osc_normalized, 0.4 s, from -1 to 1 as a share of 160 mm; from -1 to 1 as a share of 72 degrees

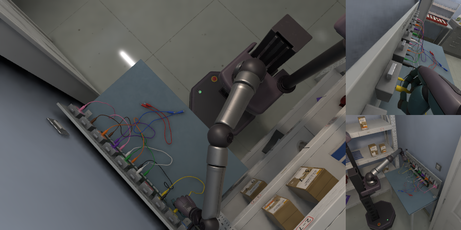R 720 230 199, 33 7 -94, -8 -99 -10, 0, tips 17 36 106, 19 57 108, 7 45 63, -10 43 57, -21 41 52. Base. Camera 570 37 1497, -10 -11 -99, -74 68 0

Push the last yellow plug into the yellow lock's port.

[0.057, 0.010, 0.007, 0.000, 0.000, 0.000, 1.00, 0.000, 0.000, 0.000, 0.000, 0.000, 0.000, 0.000, 0.000, 0.000, 0.001, -0.001, -0.006, -0.002, 0.007, -0.006, -0.002, 0.000, 0.000]
